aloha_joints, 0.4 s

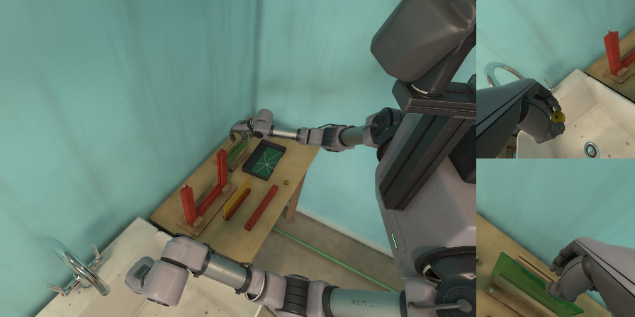R joints 8 43 71 31 -40 16, 511 -642 919, 13 -6 -99, 91 -39 14, 20, tips 15 30 124, 22 65 126, 5 64 126, -11 40 66, -27 37 60. L joints 38 -12 88 5 -92 -23, 633 136 1083, 0 0 -100, -87 50 0, 19, tips 15 -32 124, 22 -67 125, 5 -66 125, -12 -43 56, -28 -40 51. Torso joints 563. Base. Camera 392 379 1828, 8 -70 -71, -99 -12 1
[0.659, -0.213, 1.532, 0.088, -1.609, -0.408, 0.20, 0.015, -0.032, 0.124, 0.022, -0.067, 0.125, 0.005, -0.066, 0.125, -0.012, -0.043, 0.056, -0.028, -0.040, 0.051, 0.138, 0.748, 1.244, 0.541, -0.702, 0.286, 0.21, 0.015, 0.030, 0.124, 0.022, 0.065, 0.126, 0.005, 0.064, 0.126, -0.011, 0.040, 0.066, -0.027, 0.037, 0.060, 0.563, 0.000, 0.000, 0.000]

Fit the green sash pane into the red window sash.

[0.660, -0.214, 1.532, 0.088, -1.609, -0.408, 0.04, 0.018, -0.057, 0.114, 0.021, -0.054, 0.121, 0.005, -0.054, 0.120, -0.012, -0.043, 0.056, -0.028, -0.040, 0.051, 0.159, 0.689, 1.141, 0.524, -0.608, 0.231, 0.06, 0.015, 0.035, 0.124, 0.021, 0.054, 0.125, 0.005, 0.055, 0.125, -0.011, 0.040, 0.066, -0.027, 0.037, 0.059, 0.563, 0.000, 0.000, 0.000]
